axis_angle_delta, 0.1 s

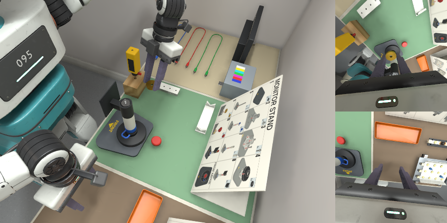R 380 -200 178, 0 0 -100, -8 -100 0, 62. L 410 186 228, -13 -26 -96, 90 -44 0, 38. Base. Camera 607 -271 770, -16 55 -82, 94 33 4

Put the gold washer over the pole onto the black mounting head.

right position: 0.0 0.0 0.0
left position: -1.8 -3.7 3.3; rotation: 0.00 0.00 -1.00 1.5; gripper: 2.8
